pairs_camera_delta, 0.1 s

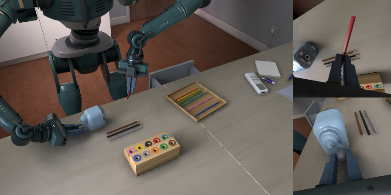R -258 123 985, 76 -1 66, 55 55 -63, 18. L -64 -28 1027, -13 91 40, 98 19 -11, 5. Base. Camera 762, 0 -76 -65

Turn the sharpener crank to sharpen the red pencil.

R: position x=+0 y=+0 z=+0 | L: position x=-15 y=+6 z=-6 rotation rx=-2.0 ry=+7.5 rz=+3.5 grip=-5 | base forward=+0 left=+0 turn_left=+0.0
